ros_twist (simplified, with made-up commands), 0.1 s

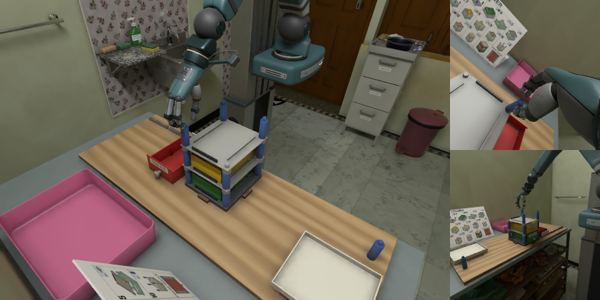R 74 -581 1104, 0 0 -100, 0 -100 0, 34, tips 15 23 124, 24 72 125, 6 73 125. Base. Camera 519 -990 1486, -48 62 -63, 78 62 2

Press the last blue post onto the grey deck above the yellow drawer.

twist: {linear: {x: 0.130, y: 0.024, z: -0.021}, angular: {x: -0.01, y: 0.00, z: 0.25}}
gripper: {position: 0.034}
thumb: {thumb_x: 0.000, thumb_y: 0.000, thumb_z: 0.000}
index: {index_x: 0.000, index_y: 0.000, index_z: 0.000}
middle: {middle_x: 0.000, middle_y: 0.000, middle_z: 0.000}
cmd_vel: {linear: {x: 0.000, y: 0.000}, angular: {z: 0.00}}
